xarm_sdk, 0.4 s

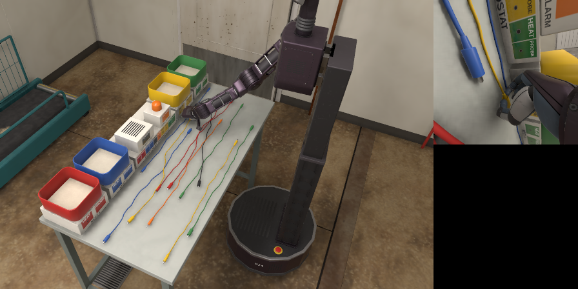R 521 -43 1, 1 -57 -82, 100 2 0, 3, tips 15 27 90, 15 49 91, 6 36 57, -8 34 51, -18 33 46. Base. Camera -38 1313 1262, 21 -68 -70, -94 -33 4
arm.set_servo_cartesian([520.6, -43.1, 1.2, -179.9, 35.0, 91.4])
arm.set_gripper_position(28)
arm.move_thumb(14.7, 27.1, 90.0)
arm.move_index(15.3, 48.5, 91.4)
arm.move_middle(5.8, 36.2, 56.9)
arm.move_ring(-8.3, 33.9, 50.9)
arm.move_little(-17.8, 32.9, 46.0)
base.move(0.0, 0.0, 0.0)

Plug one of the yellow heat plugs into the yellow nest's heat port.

arm.set_servo_cartesian([515.1, -36.6, 28.9, -179.0, 34.9, 95.6])
arm.set_gripper_position(0)
arm.move_thumb(16.6, 39.8, 84.5)
arm.move_index(18.2, 35.8, 84.3)
arm.move_middle(5.8, 36.2, 53.9)
arm.move_ring(-8.2, 34.9, 47.7)
arm.move_little(-17.6, 34.2, 42.9)
base.move(0.1, -0.2, 0.0)
